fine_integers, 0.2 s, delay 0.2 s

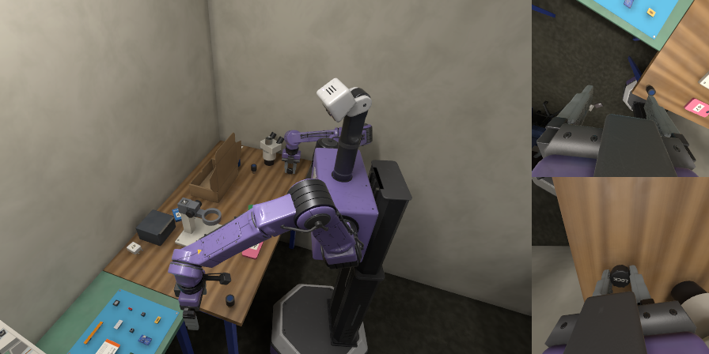R 197 -540 27, 0 0 -100, 100 -10 0, 34. L 470 380 227, 0 0 -100, 0 -100 0, 94. Base. Camera 262 822 1084, 4 -77 -63, -100 -6 2
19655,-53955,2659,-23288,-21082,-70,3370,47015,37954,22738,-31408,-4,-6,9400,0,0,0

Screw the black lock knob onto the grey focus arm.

24457,-49569,9446,-22241,-22203,-75,2374,47020,38009,22714,-31413,-8,-6,9400,11,0,2
